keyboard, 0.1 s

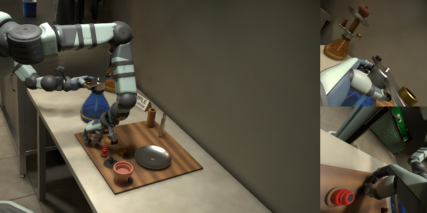R -139 805 1161, 5 98 17, -98 1 22, 20, tips 13 24 105, 20 57 105, 5 57 105, -8 34 55. L -169 675 1399, 92 1 -40, -40 0 -92, 75, tips 13 5 105, 18 -83 106, 4 -83 105, -10 -84 102. Base. Camera 834, 7 46 88, 99 -15 0

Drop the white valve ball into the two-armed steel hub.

R> f1 x9 thumb 0 1 1 index 0 -2 0 middle 0 -2 0
